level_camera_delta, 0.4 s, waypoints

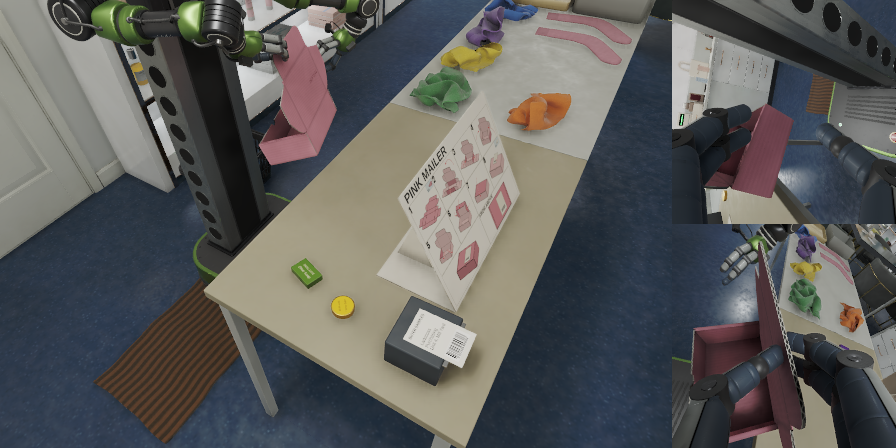R -163 514 1059, 61 51 61, 78 -53 -33, 0, tips 0 -7 144, 12 7 146, -12 5 146. L -96 700 1349, -75 43 -50, 19 87 46, 56, tips 0 37 146, 12 -36 146, -12 -36 147. Base. Camera 1597, -4 73 68, 100 5 0

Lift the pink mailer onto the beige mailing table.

R601490365498536494501t500525485i500474484m500473483 L500500500500500500501t500500500i500500500m500500500
